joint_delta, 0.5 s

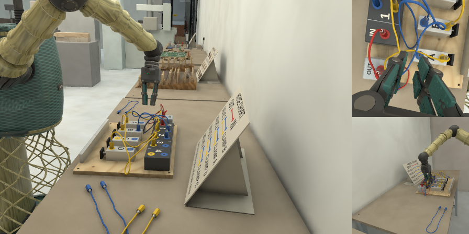R joints 131 31 49 114 -67 -81 166, 646 -156 147, -5 -30 -95, -98 18 0, 22. Torso joints 583. Base. Camera 747 -1374 501, 2 94 -33, 100 -1 3

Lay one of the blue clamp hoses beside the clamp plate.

R496494497498497503502500 B500500500
